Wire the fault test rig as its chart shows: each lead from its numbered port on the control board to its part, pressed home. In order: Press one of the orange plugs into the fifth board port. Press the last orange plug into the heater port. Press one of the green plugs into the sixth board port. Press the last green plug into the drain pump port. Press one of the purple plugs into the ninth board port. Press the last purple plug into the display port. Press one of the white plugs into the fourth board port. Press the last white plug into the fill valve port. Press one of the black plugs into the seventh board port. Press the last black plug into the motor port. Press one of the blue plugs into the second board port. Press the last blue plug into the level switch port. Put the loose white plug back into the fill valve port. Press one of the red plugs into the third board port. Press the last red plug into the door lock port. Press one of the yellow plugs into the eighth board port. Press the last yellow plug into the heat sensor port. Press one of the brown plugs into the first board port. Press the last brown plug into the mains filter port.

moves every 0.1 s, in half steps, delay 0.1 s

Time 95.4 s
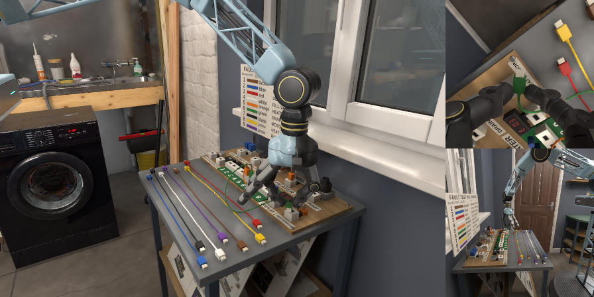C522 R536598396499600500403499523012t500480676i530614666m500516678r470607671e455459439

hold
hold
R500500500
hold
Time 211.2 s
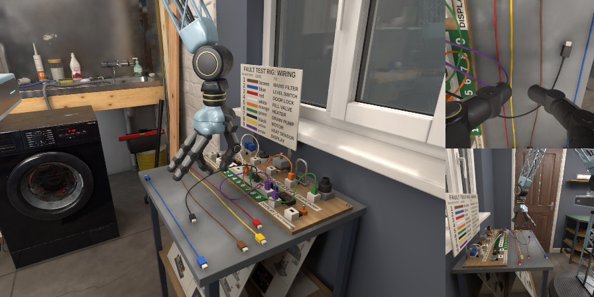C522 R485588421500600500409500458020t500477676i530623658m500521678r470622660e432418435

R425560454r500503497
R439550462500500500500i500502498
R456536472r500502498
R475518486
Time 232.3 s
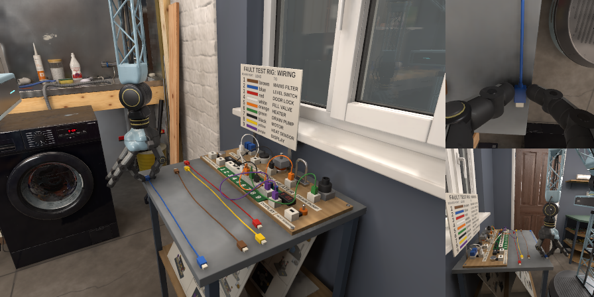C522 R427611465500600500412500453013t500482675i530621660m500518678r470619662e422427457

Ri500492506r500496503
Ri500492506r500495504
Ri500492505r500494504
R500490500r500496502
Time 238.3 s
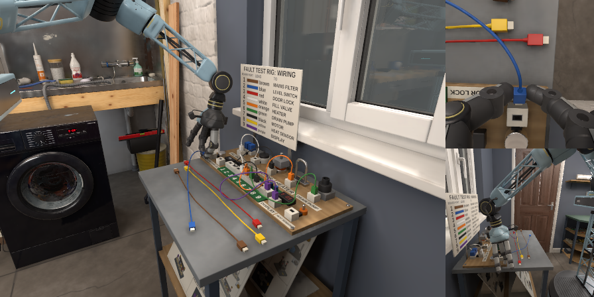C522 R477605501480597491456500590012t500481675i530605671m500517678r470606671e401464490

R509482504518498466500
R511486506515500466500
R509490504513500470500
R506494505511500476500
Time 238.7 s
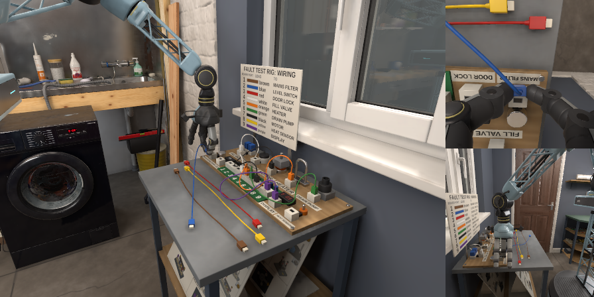C522 R480602503503600502456499590012t500481675i530605671m500517678r470606671e393453490

R506496499506500485500
hold
R500500500501500498500
hold
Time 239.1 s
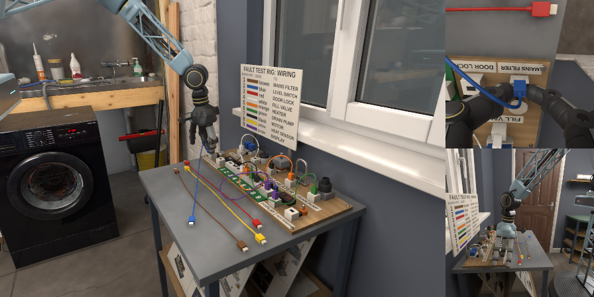C522 R481601503512599506455500590012t500481675i530605671m500517678r470606671e391450489

hold
hold
Rt500506498i500501499m500492497r500501499
R500496500t500512495i500502499m500482492
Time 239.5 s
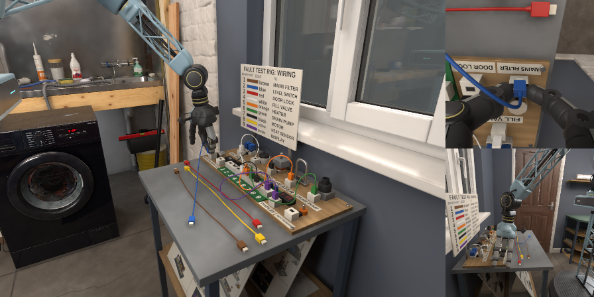C522 R481601503512599507455500590012t500481675i530605671m500517678r470606671e391450489

R502486501t500519492i500499500m500471486r500499501
R506474502502500501500t500521491i500495503m500468484r500494503
R515476506505500504500i500493504r500493504
R521486508508500503500i500492504r500492504
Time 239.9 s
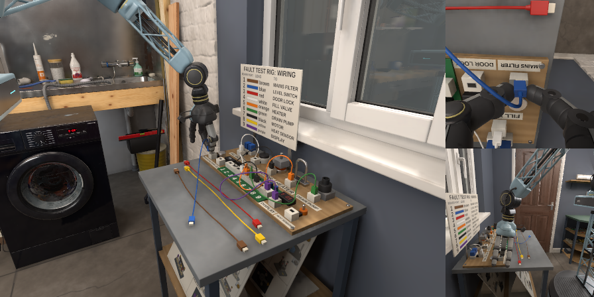C522 R482598504512599507455499590009t500483675i530603672m500516678r470603672e392448488

R515496506r500494503
R506498502i500496502
R500498500502500501500
R500500500
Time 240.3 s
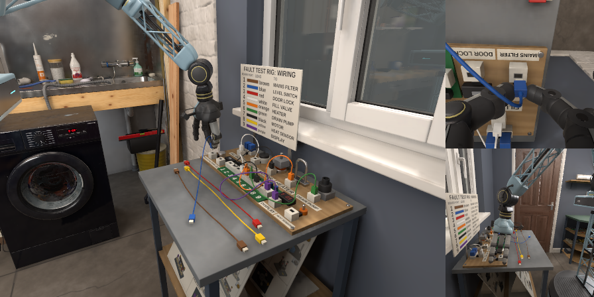C522 R484597505511599510455496589009t500483675i530597675m500516678r470597675e394448487

Ri500498501r500498501
hold
R500500500
R504506498499500502500
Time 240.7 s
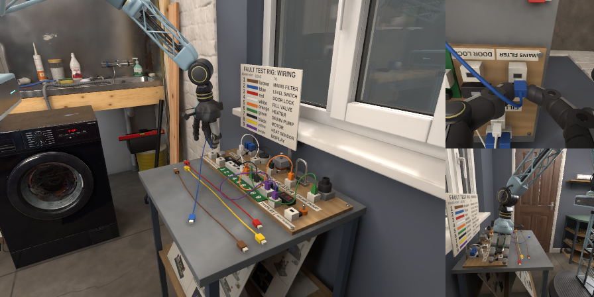C522 R484597505510599511455495589009t500483675i530595676m500516678r470595676e395448487

R504512498498500503500
R501516498498500503500
R501516498
R501516498
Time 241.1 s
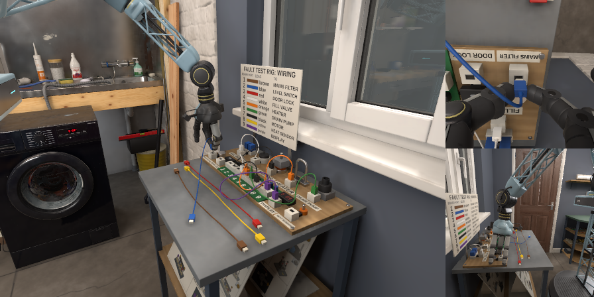C522 R485599505508599509456495589009t500483675i530595676m500516678r470595676e396451487

R501518498
R500522500
R498526499
R498522499
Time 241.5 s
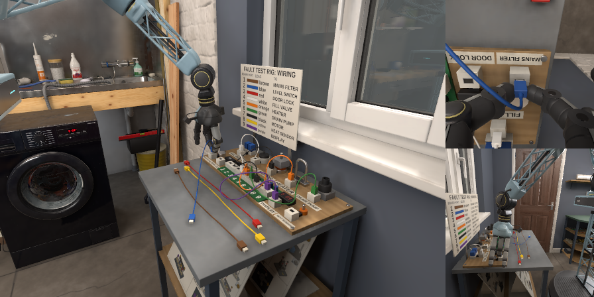C522 R485602505509599510456495589009t500483675i530595676m500516678r470595676e397453488

hold
hold
hold
R500506500
R500500500t500514494m500475489
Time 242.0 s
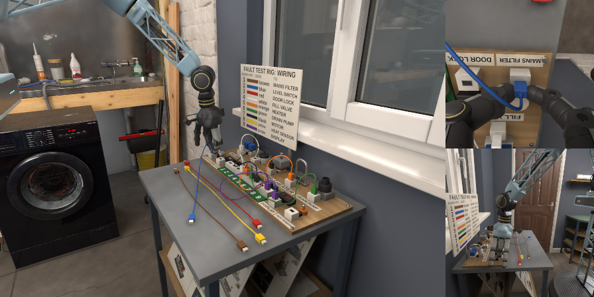C522 R485602505509599510456495589009t500483675i530595676m500516677r470595676e397453488

R500500500t500505498m500491497
Rt500500499m500499500
Rt500499500m500501500
hold
Rm500500499
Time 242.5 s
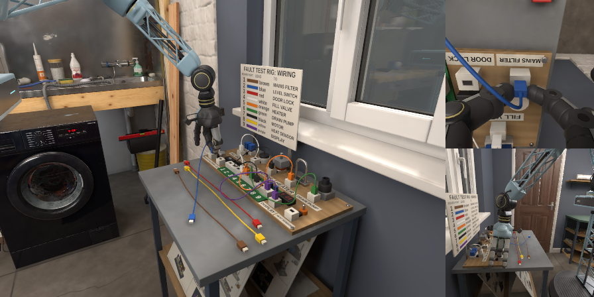C522 R485602504509599509456495589013t500481675i530595676m500518678r470595676e397453488

Rt500497500m500502500
Rt500494500i500510495m500505500r500510495
Rt500492501i500517491m500506500r500519489
Rt500495501i500519489m500504500r500522487
R500498500499500502500i500516489r500519487
R497496500490498510500i500512491r500512491
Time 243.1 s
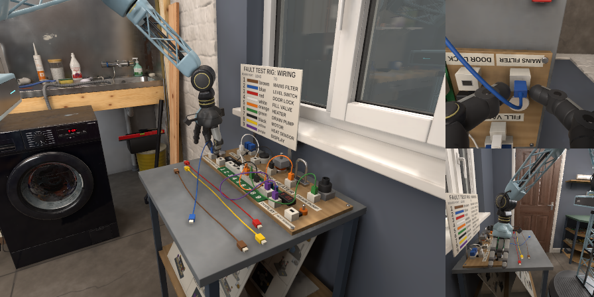C522 R485602505508599509456495589025t500475676i530611668m500524678r470613666e397453488

R496494499481492516500i500511491r500508494e503530510
R497498500483462512500r500505496e519510494
R501500498492428504500
R502498497499410502500r500501499
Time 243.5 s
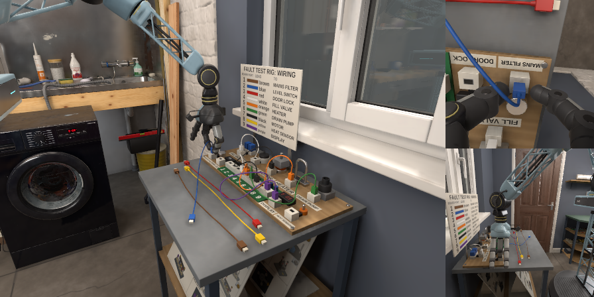C522 R484602505500600500446500584025t500475676i530623659m500524678r470624658e398456488

R498498499499408502500i500501499e531474476
R499500502500408500500
R500500500502406501500
R498500499502404501500
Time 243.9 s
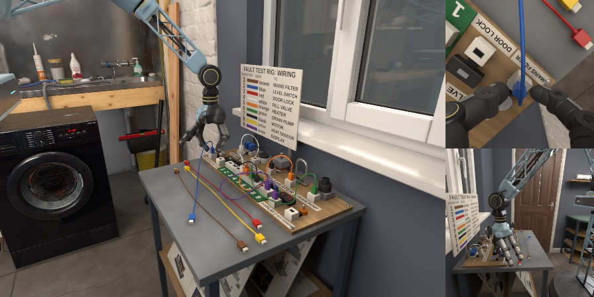C522 R484602504500600500405500532025t500475676i530624657m500524678r470625657e405451483

R500498500500400500500
R500500500500408500500e534480471
R500500500500444500500
hold
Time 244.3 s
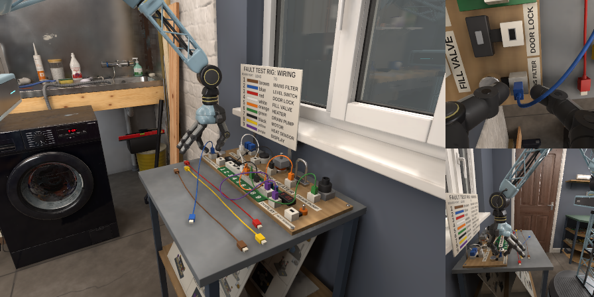C522 R484602504500600500410500457025t500475676i530625657m500524678r470625657e413446477

hold
Rt500502500m500498500
Rt500505500m500496500
hold
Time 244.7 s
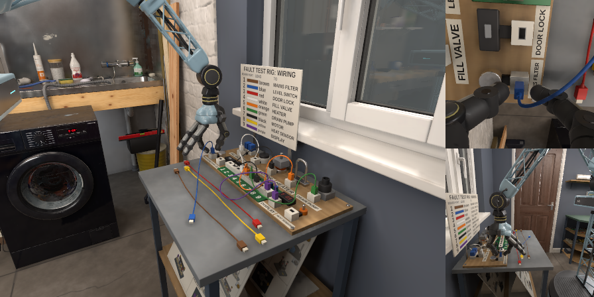C522 R484602504500600500411500455024t500475676i530625657m500523678r470625657e413446477

Rt500505500m500496500
Rt500505500m500496500
Rt500505500m500496500
Rt500505500m500496500
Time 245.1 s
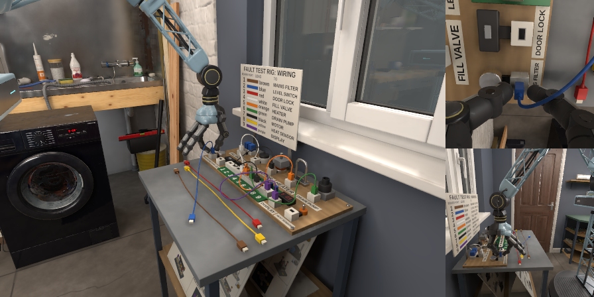C522 R484602504500600500411500455014t500481676i530625657m500518678r470625657e413446477

Rt500499500m500496500
Rt500499500m500496500
Rt500501500m500499500
Rt500510496i500497503m500488495r500497503
Rt500518493i500493506m500477489r500493506
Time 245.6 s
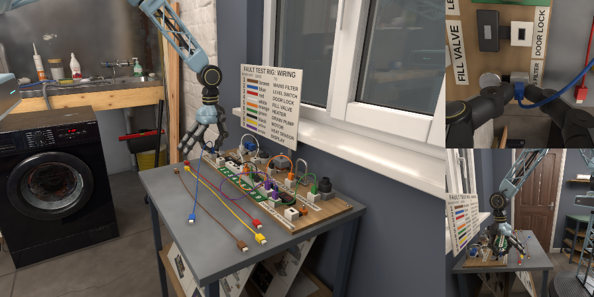C522 R484602504500600500411500455010t500482676i530625657m500515678r470625657e413446477

R500496500t500523489m500469483
R500478500i500492506r500492506
R500456500t500521490i500492506r500492506
R502432497i500492506r500492506
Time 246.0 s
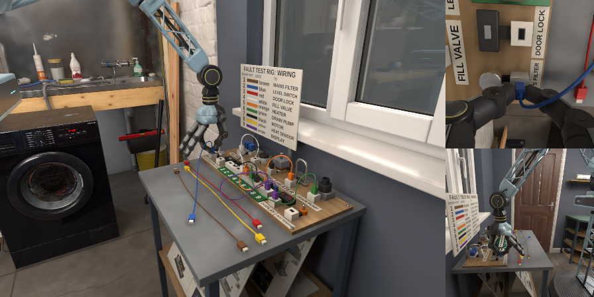C522 R484601504500600500411500455005t500485675i530618663m500513677r470618663e412445477

R503424492499500502500i500492505r500492505e467462498
R508420483i500492505r500492505e469460495
R516420472i500492505r500492505
R532436447499500502500i500492505r500492505
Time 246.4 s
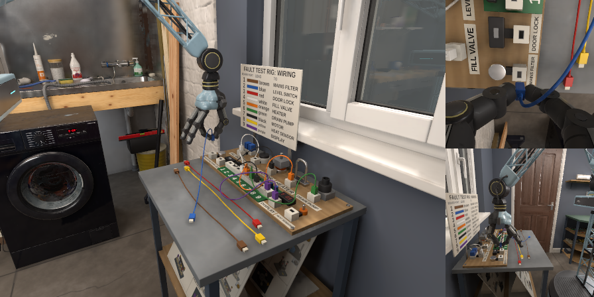C522 R485583502500600500411500455005t500485675i530607670m500514677r470607670e406433473

R545464426498500503500i500492504r500493504
R555486416496500505500
R557500413
R555520416499500504500i500496502r500498501
